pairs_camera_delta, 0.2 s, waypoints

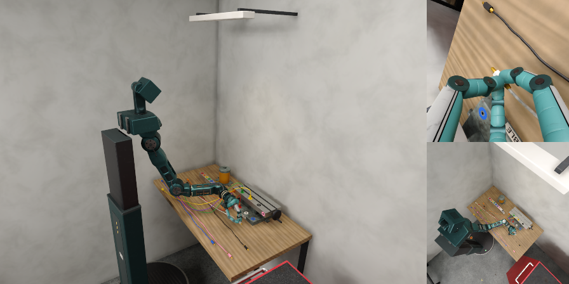R 153 468 1598, 42 87 -27, -37 44 82, 0, tips 0 1 144, 9 5 150, -10 6 150. Base. Camera 1940, 2 -93 -37

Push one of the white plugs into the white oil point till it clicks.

position x=+9 y=-18 z=+2 rotation rx=+10.2 ry=+4.9 rz=+2.4 grip=+42 thumb thumb_x=+0 thumb_y=+19 thumb_z=-16 index index_x=-39 index_y=-23 index_z=-42 middle middle_x=+39 middle_y=-22 middle_z=-41 | base forward=+0 left=+0 turn_left=+0.0
